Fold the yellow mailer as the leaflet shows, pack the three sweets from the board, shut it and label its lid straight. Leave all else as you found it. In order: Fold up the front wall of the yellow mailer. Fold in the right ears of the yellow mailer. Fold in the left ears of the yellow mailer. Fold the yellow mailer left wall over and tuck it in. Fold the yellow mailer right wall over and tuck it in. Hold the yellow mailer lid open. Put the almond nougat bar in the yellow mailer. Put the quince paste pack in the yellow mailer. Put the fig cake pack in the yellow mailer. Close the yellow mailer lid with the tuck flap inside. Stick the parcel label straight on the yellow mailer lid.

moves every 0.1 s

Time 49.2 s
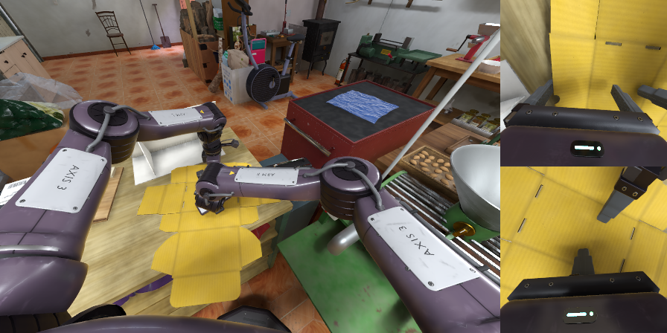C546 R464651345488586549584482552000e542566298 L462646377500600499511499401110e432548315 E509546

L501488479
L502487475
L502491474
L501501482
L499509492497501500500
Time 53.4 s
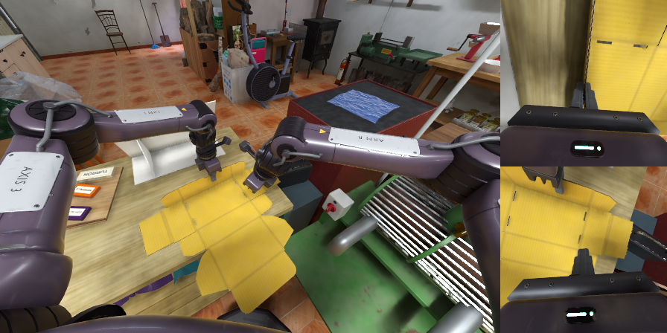C546 R501624347475590535559485580000e584549292 L460641364500600499558499419003e417545310 E509546

R528501506497483499500 L497500488501483501500
R528501506497482499500 L497500487501482501500
R528500506496482498500 L497500486500482500500
R527500506496483498500 L498500486500482500500
R527500506497483498500 L498500486500483501500
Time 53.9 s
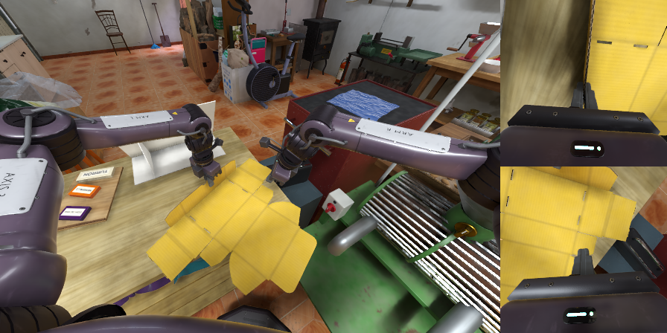C546 R516625351468593519529490595000e592548288 L458641358500600500582499443003e410547307 E509546

R527501505497484499500 L499499485500483501500e494498497
R521500504497487499500 L499499484500482501500e496492497
R514499502498491499500e496494502 L500500484500482500500
R506499500 L500500484500482500500
R502500499500499500500 L500500484500483501500
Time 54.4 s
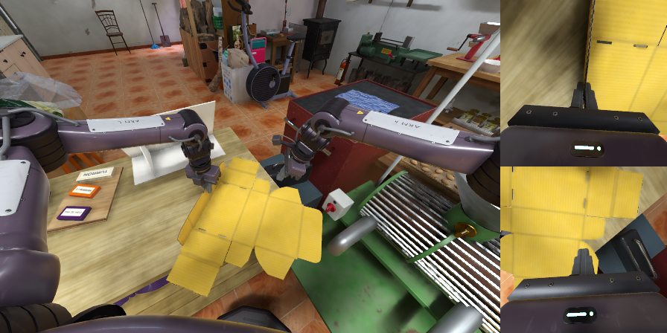C546 R524625353466594510512493599000e593545287 L458641350501600500596499474003e405546304 E509546

L502500484500483501500
L502500485500482501500e498500499
L504499485500482501500e501494500
L504499486500483500500e501497500
L505500485500483500500e500501500
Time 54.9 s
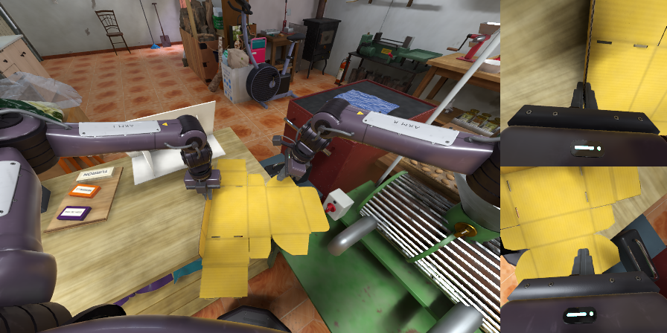C546 R524625353466594510512493599000e593545287 L459641342501600500600499507003e402545303 E509546

L506500485500482501500
R500499499 L507499485500482501500
L509499484500482500500e504499502
L510500484500483500500e506494503
L510500484500483501500e507496504
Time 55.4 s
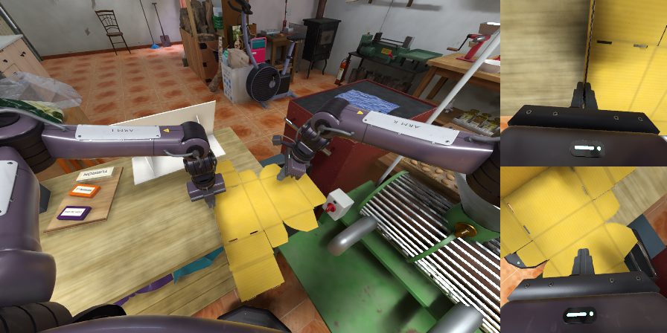C546 R524625353466594510512493599000e593545287 L464641334501600500592499540003e402545302 E509546

L512500483500482501500
L513499483500482501500
L514499484500483500500
L515500484499483500500e513499507
L517500484499482500500e516493508
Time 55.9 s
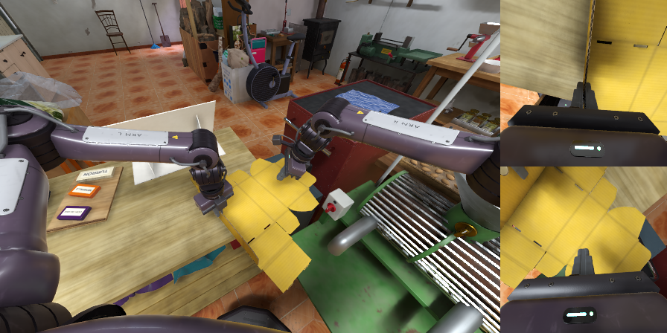C546 R524625353466594510512493599000e593545287 L472641326500600500573500568003e406545304 E509546

L519499484500482500500e516495508
L520500484499482500500
L520500485499483500500
L521500485499483500500e521499509
L524499486499482500500e524493509
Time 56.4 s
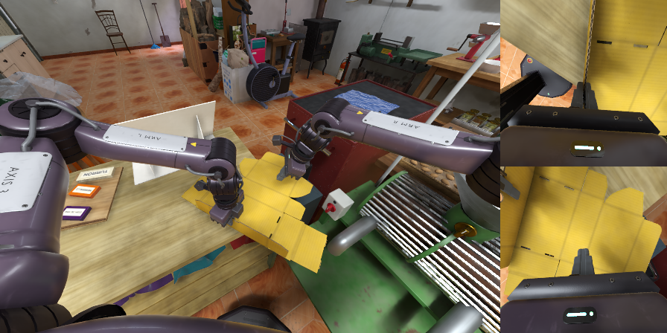C546 R524625353466594510512493599000e593545287 L483641318500600500546500589003e414544309 E509546

L525499486499482500500e526498509
L525500486499483500500e525503508
L525500488500484500500
L523500490500486500500e524500506
L518499492499489500500e521496504
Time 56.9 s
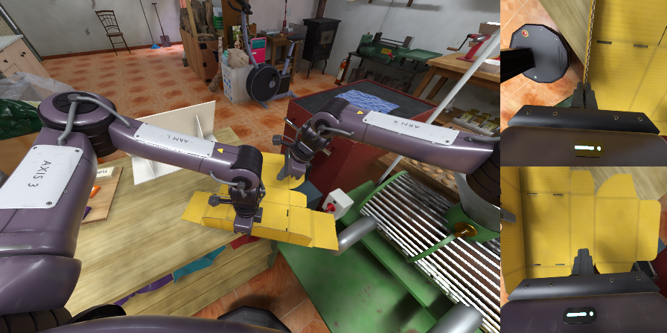C546 R524625353466594510512493599000e593545287 L496641312500600500517500598003e427544313 E509546

L513499494499492500500e516495502
L507500496500495500500
hold
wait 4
R499500499 L499499499
hold
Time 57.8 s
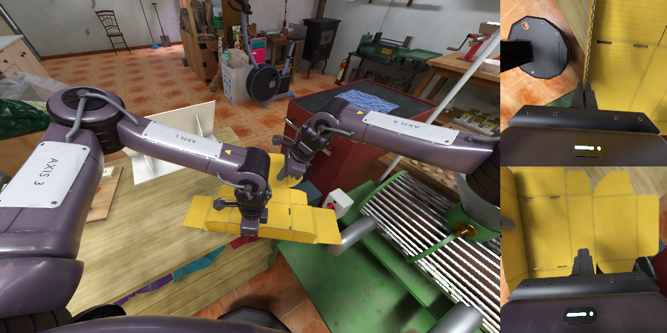C546 R524625353466594510512493599000e592545288 L499641311500600501512499599003e431542313 E509546

L499499498
hold
L499499499
B499500501
B493502511
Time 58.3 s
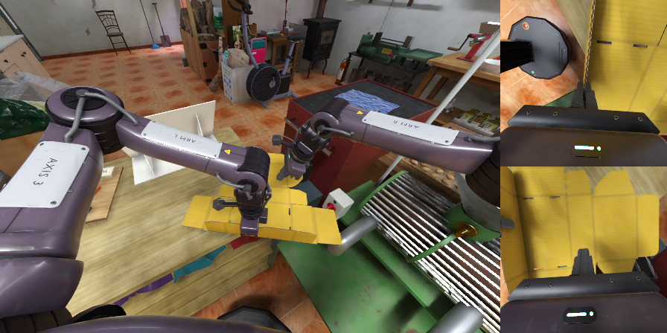C546 R524625353466594510512493599000e592545287 L498641311500600501512499599003e431542313 E509546

B483505528
B472508545
B465510555
B464510556
B468509549
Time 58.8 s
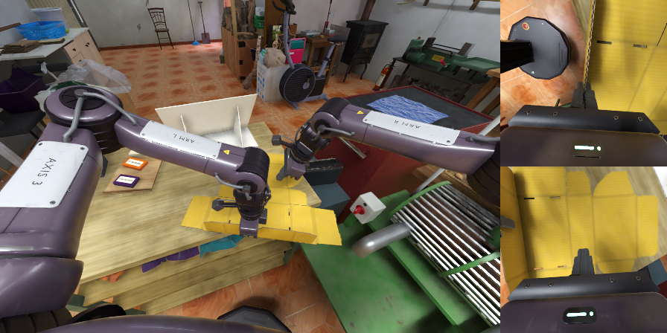C546 R524624353467594511511493599000e596545288 L499640311500600501512499599003e435542317 E509546

R503502501500500500500 B478506534
R505503502 B491503516
B497504512
B493510525
B486516543
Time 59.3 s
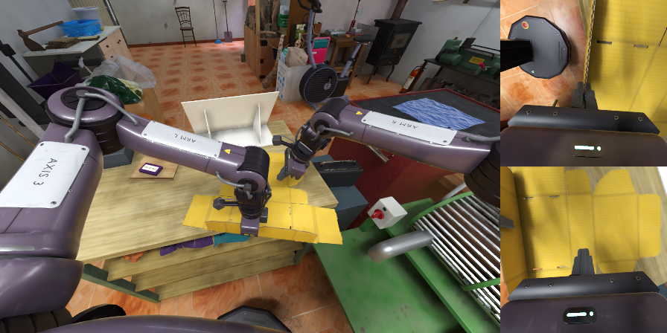C547 R523626353466593510512494599000e591545285 L498641310500600500512500599003e431542313 E509546

B481521555
B480523557
B482520549
B487514534
B494505515
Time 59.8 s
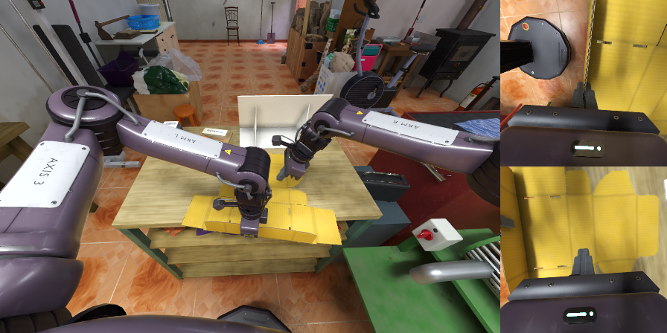C546 R525625353467594511511493599000e596545288 L500640311500600501512499599003e435542315 E509546

hold
hold
hold
hold
hold
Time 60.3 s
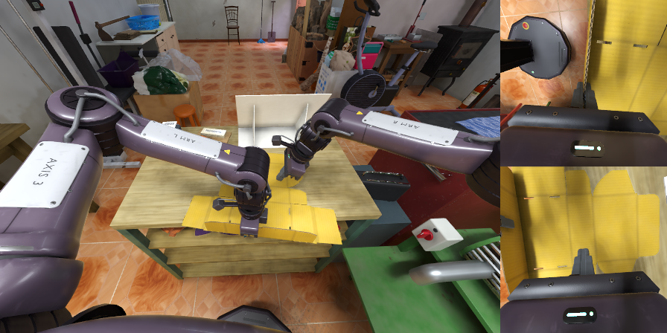C546 R524625353466594510511493599000e592545287 L498640311500600501512500599003e431542313 E509546

hold
hold
hold
hold
R505500488 L499501499500500500500
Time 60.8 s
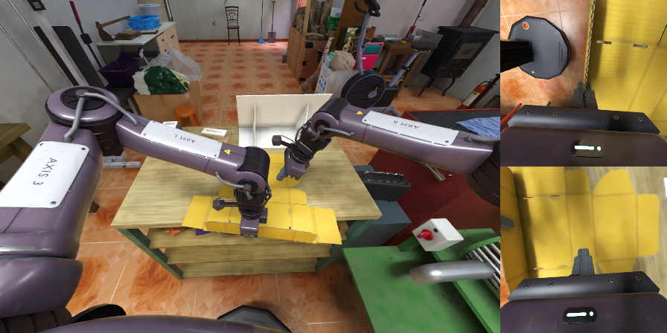C546 R524625352466594510511493599000e592545287 L499641311500600501511499599003e431542313 E509546

R511500475501500500500 L499503499
R517500462502500500500
R521501454502500499500
R522502451502500499500
R522502452502500500500e532501464
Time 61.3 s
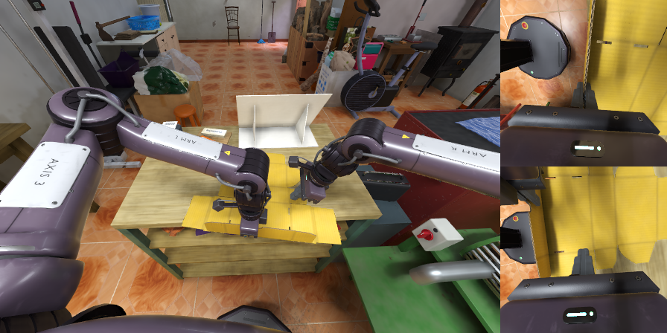C546 R534626331467593514512489599000e609547274 L498641311500600501511499599003e431542313 E509546

R522502452502500500500
R520502451502500500500
R514504451
R507507452501500499500
R500516459501499499500 L499500499
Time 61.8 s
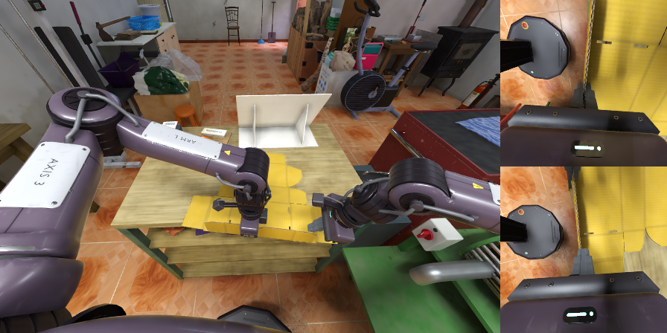C546 R542629305468593518512485598000e623550252 L498641311500600501511499599003e431542314 E509546

R495525469500497499500
R497535486500496499500e500511502
R501539503502495499500e498510508
R505527519503493499500
R505509532504493498500
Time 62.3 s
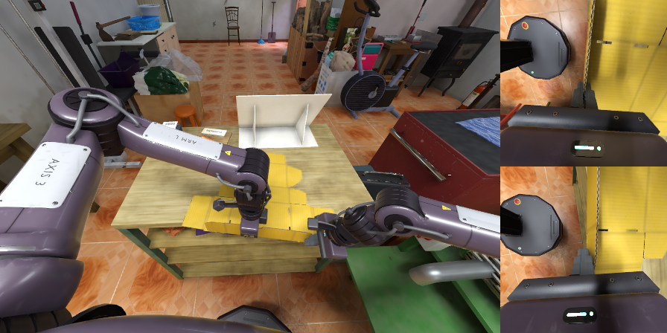C546 R543645305468593517502482598000e623555252 L498642311500600501511499599003e431542314 E509546

R495500536506493498500
R484499534508492497500
R472499526507492497500
R464498517505493498500e478499535
R462498503502493499500
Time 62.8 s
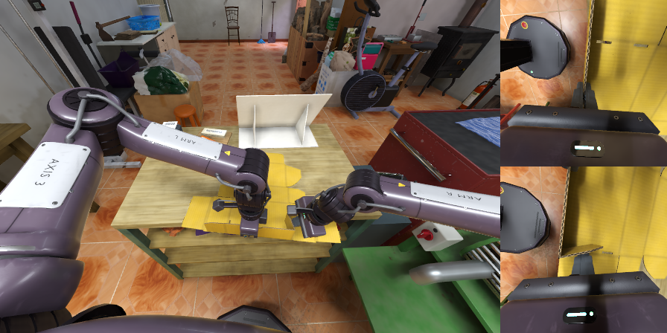C546 R531645319468592522487472595000e615556267 L498642311500600501511499599003e431542313 E509546

R465498491499493499500
R474499487498494499500
R485499489498496500500
R494500493
hold
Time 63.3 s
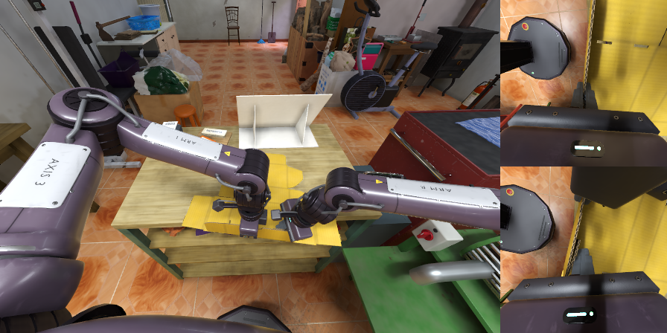C546 R522645315468593517479475595000e609556275 L498642311500600501512499599003e431542314 E509546

hold
hold
R504496503501496499500 L500499500
R510492509503492498500 L500499499500500500500
R519488513505488499500
R527486513505486501500
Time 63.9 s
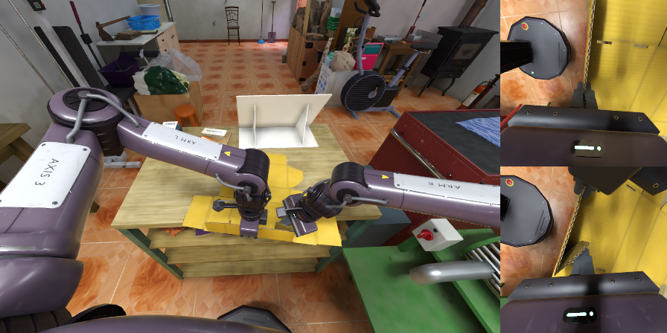C546 R526642318467593517468472591000e611554273 L498642311500600501513499599003e432542313 E509546

R534486510505485503500
R537488506504485505500e519493471
R530491503503488505500
R520494504503491504500
R513498511506491502500 L498498499501500500500
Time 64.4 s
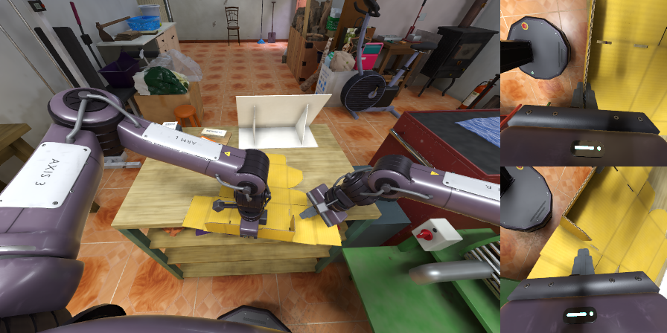C546 R542637323456589514450463578000e620551260 L498642311500600501512499599003e431542314 E509546

R509500520510489502540 L498496499502500499500
R508502524512488502540 L498494499504500499500
R508502525513487502540 L499494498505500499500
R507502524513487502540 L500493497505500499500
R507503524513488503540 L499491497506500499500
